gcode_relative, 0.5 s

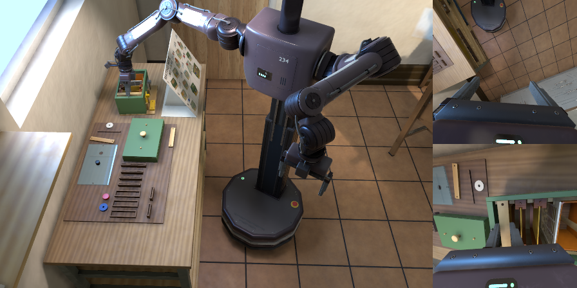R 218 -737 997, 23 9 -97, -80 -55 -24, 21. L 545 285 1404, 0 0 -100, 0 100 0, 110. Base. Camera 1151 385 2266, -54 -34 -77, -53 85 -1

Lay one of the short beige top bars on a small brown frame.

T1 G91 G1 X0.0 Y0.0 Z0.0 A0.0 B0.0 C0.0 S35.9
